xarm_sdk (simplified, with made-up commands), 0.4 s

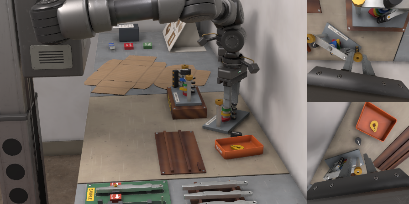R 590 -83 119, 0 0 -100, -65 -76 0, 35. L 602 105 139, 0 1 -100, 19 98 1, 25. Base. Camera 269 -1597 730, 4 93 -37, 100 -5 -2
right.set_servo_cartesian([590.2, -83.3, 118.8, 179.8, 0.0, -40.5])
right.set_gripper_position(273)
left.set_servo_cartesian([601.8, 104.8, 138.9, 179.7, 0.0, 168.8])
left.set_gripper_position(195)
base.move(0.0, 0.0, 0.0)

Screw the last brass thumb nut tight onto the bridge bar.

right.set_servo_cartesian([611.1, -110.9, 54.5, 180.3, 0.0, -34.7])
right.set_gripper_position(278)
left.set_servo_cartesian([626.3, 61.2, 136.1, 179.9, 0.3, 178.2])
left.set_gripper_position(120)
base.move(-0.1, 0.0, 0.0)
